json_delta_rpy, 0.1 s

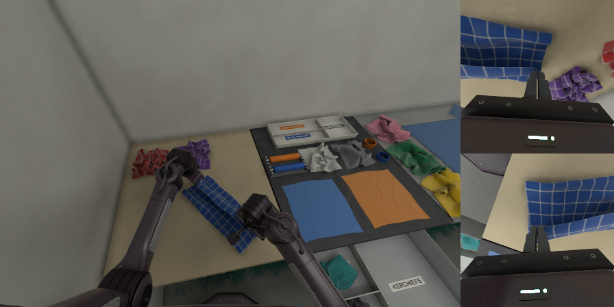R 379 -76 885, 13 -4 -99, 67 74 5, 2. L 585 154 884, 27 -4 -96, 61 78 14, 3. Base. Head 0 49. Camera 133 0 1565, 66 0 -75, 0 -100 0

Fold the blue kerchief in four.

{"right": {"position": {"x": 5.4, "y": -5.2, "z": -8.4}, "rotation": {"roll": 0.4, "pitch": 1.0, "yaw": 0.1}, "grip": 0.03}, "left": {"position": {"x": 5.5, "y": -4.8, "z": -8.2}, "rotation": {"roll": 0.2, "pitch": 0.5, "yaw": 0.0}, "grip": 0.04}}
